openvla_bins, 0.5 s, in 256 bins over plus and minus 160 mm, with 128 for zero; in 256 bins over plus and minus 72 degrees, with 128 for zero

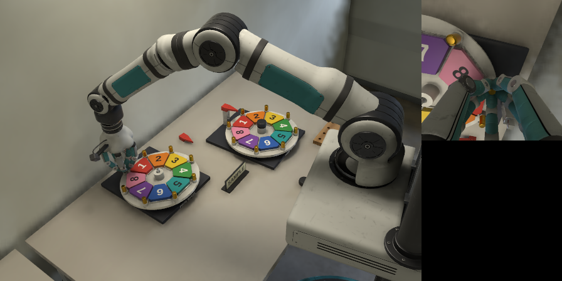R -268 78 1265, 7 77 64, -19 -62 76, 6, tips 0 -10 146, 10 -3 146, 7 9 146, -7 9 146, -10 -3 146. Base. Camera 912, -7 -77 -63

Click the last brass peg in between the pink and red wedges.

128 129 128 128 128 128 36 128 129 127 127 127 128 128 128 128 129 129 128 128 128 128 128 128 128
